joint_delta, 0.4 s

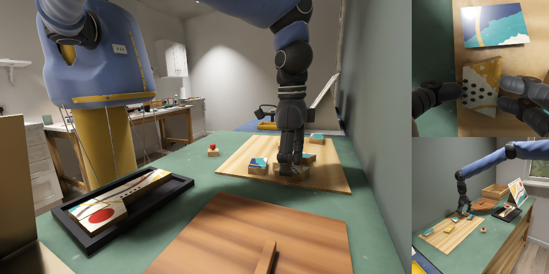R joints 94 30 -117 73 -67 10 49, 918 -279 29, 0 0 -100, 9 100 0, 45, tips 0 -35 159, 15 33 160, -15 33 161. Torso joints 731. Camera 929 -769 242, -43 87 -25, 90 42 -7

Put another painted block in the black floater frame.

R501501501500499501499482t500507498i500495498m500495498
